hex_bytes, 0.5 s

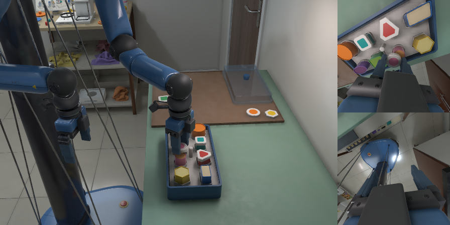R -289 627 750, 0 100 0, -23 0 -97, 94. L 18 686 818, 0 100 1, -55 1 -84, 41. Base. Camera 793, -2 56 83, 100 3 0

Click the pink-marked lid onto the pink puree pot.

8008008008008008000008578A18198007FF856ADA800800800
